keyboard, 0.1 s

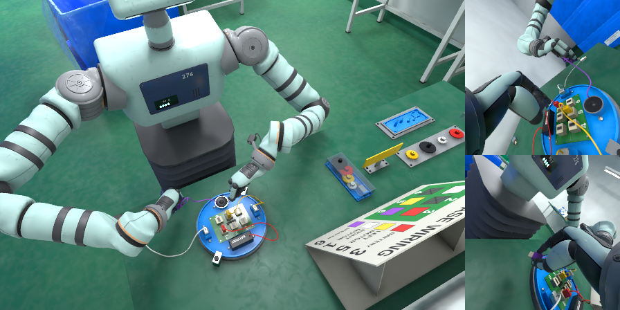R -194 680 375, 7 95 30, 47 -30 83, 5, tips 13 27 104, 14 51 105, 5 38 53. L -37 659 377, -29 91 -29, 65 41 64, 0, tips 18 -37 67, 15 -37 103, 5 -37 63. Base. Camera 771, -5 78 62, 100 6 0

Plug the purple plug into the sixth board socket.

R> d9 r3 s2 k2 q4 l6 x5 thumb 0 2 -1 index 1 -2 -1
